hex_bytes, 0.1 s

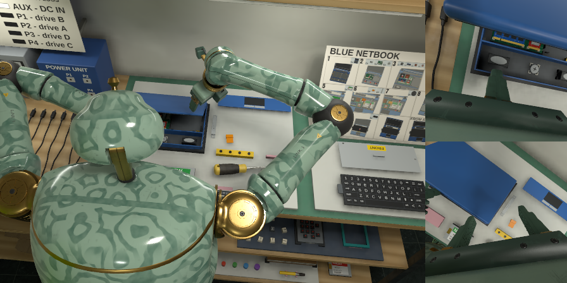R 4 805 757, -18 92 34, 74 -10 67, 84. L -218 952 714, 4 91 41, 100 -1 -8, 0. Base. Camera 1842, 3 80 60, 100 -3 0

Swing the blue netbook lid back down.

7D878F7E376085496B3C8800800800800800800FFF800800800
